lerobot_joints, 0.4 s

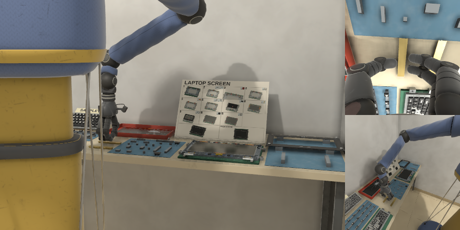R joints 75 37 -111 96 -61 -15 -8, 687 -205 8, 0 0 -100, -92 40 0, 24, tips 0 -24 158, 15 23 160, -15 23 160. Torso joints 916. Base. Camera -1107 -268 442, 98 -12 -18, -12 -99 0
{"j1.pos": 74.8, "j2.pos": 36.6, "j3.pos": -110.9, "j4.pos": 96.4, "j5.pos": -61.3, "j6.pos": -15.5, "j7.pos": -8.4, "grip.pos": 16, "thumb_x.pos": 0.0, "thumb_y.pos": -24.0, "thumb_z.pos": 158.4, "index_x.pos": 15.2, "index_y.pos": 22.7, "index_z.pos": 159.7, "middle_x.pos": -15.2, "middle_y.pos": 22.7, "middle_z.pos": 159.7, "t1.pos": 915.5, "forward.pos": 0.0, "left.pos": 0.0, "turn_left.pos": 0.0}

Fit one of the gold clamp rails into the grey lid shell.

{"j1.pos": 74.0, "j2.pos": 36.3, "j3.pos": -111.0, "j4.pos": 95.4, "j5.pos": -60.4, "j6.pos": -15.8, "j7.pos": -8.9, "grip.pos": 16, "thumb_x.pos": 0.0, "thumb_y.pos": -24.1, "thumb_z.pos": 157.5, "index_x.pos": 15.2, "index_y.pos": 23.0, "index_z.pos": 159.8, "middle_x.pos": -15.2, "middle_y.pos": 22.9, "middle_z.pos": 159.7, "t1.pos": 915.6, "forward.pos": 0.0, "left.pos": 0.0, "turn_left.pos": 0.0}
